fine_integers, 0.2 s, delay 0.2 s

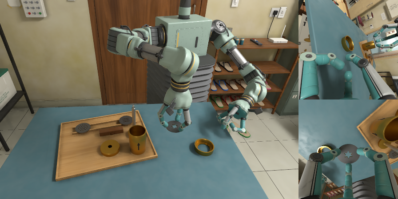R 574 -307 933, -1 -1 -100, -96 -27 1, 47, tips 0 -30 147, 29 16 147, -27 17 147. L 582 -78 855, 32 -88 -34, 12 -32 94, 9, tips 0 0 147, 16 -9 108, -16 -9 108. Base. Camera 1060 -595 1402, -78 30 -55, 35 94 1
57444,-30736,93275,24946,-18921,-32,4711,0,-2979,14686,2898,1645,14664,-2655,1706,14688,58185,-7821,85535,18983,3348,2313,884,0,-20,14653,1618,-905,10793,-1609,-920,10790,0,0,0

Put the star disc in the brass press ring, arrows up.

61316,-19957,87792,27297,-15611,-5,3238,0,-1750,14287,1360,824,14130,-1122,715,14091,58172,-7778,85547,18985,3340,2318,896,0,44,14662,1591,-928,10866,-1613,-927,10781,19,10,2
